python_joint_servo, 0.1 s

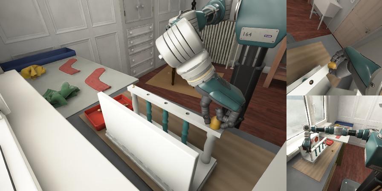R joints 83 5 -72 38 109 -91 -83, 624 64 208, -1 1 -100, -45 89 1, 21, tips 15 27 125, 24 63 126, 6 63 126, -10 40 67, -22 39 59. Torso joints 712. Base. Camera 952 134 484, -59 -59 -55, -68 73 -5
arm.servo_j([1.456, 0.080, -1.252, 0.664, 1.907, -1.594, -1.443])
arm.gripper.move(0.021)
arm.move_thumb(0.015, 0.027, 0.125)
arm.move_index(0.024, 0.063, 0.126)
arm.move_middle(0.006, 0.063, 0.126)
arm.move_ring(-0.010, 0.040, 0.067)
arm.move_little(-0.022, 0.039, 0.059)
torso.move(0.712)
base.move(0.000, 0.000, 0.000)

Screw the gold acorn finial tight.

arm.servo_j([1.480, -0.004, -1.252, 0.497, 1.904, -1.693, -1.615])
arm.gripper.move(0.005)
arm.move_thumb(0.016, 0.041, 0.121)
arm.move_index(0.023, 0.058, 0.124)
arm.move_middle(0.006, 0.058, 0.123)
arm.move_ring(-0.010, 0.040, 0.064)
arm.move_little(-0.021, 0.039, 0.057)
